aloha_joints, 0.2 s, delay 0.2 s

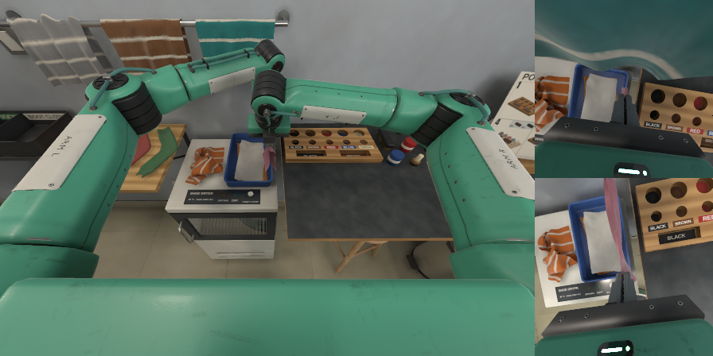R joints 90 20 -85 106 -109 93 -96, 575 -3 1004, 35 0 -94, 1 -100 1, 3. L joints 94 8 -91 63 76 -79 57, 777 -1 1003, 36 1 -93, 1 -100 -1, 2. Torso joints 605. Base. Head 0 52. Camera 132 0 1389, 61 0 -79, 0 -100 0
[1.641, 0.144, -1.595, 1.101, 1.330, -1.387, 0.987, 0.02, 1.577, 0.352, -1.483, 1.857, -1.903, 1.630, -1.673, 0.02, 0.605, 0.000, 0.000, 0.000, 0.002, 0.906]

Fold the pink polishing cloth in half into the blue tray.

[1.620, 0.142, -1.628, 1.054, 1.321, -1.327, 0.957, 0.00, 1.548, 0.329, -1.513, 1.810, -1.958, 1.588, -1.684, 0.05, 0.605, 0.000, 0.000, 0.000, 0.003, 0.906]
